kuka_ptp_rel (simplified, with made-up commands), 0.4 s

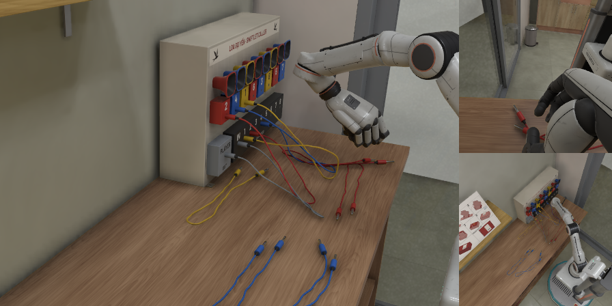R joints 29 45 67 -74 124 136, 491 -426 77, -10 -46 -88, -97 26 -3, 12, tips 24 43 155, 25 90 157, 9 62 105, -14 57 94, -30 56 85. Torso joints 425. Base. Camera 173 1243 684, 39 -84 -37, -90 -43 4

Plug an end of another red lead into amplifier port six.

PTP_REL {A1 4.69, A2 8.49, A3 -10.95, A4 -3.20, A5 12.74, A6 -1.63}
GRIP(11.3)
